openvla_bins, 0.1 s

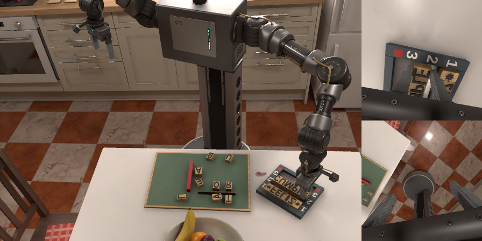R -324 -294 1594, 10 74 66, -66 -45 60, 110. L 479 274 1443, 11 74 66, -69 53 -49, 35. Camera 1999, -10 -74 -66

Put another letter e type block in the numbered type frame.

128 128 128 128 128 128 255 128 130 129 128 128 128 67
